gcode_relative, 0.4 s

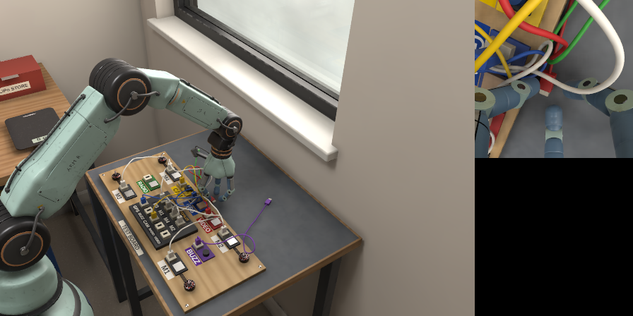R 495 -110 24, -13 5 -99, 88 -45 -14, 24, tips 0 -24 148, 16 9 146, -16 9 146. Base. Camera -279 -744 934, 64 46 -61, 58 -81 0

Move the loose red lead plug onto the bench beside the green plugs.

G91 G1 X14.1 Y-3.5 Z0.0 A-0.4 B-0.7 C0.1 S20.4
M100 (thumb) 0.0 2.2 -0.5
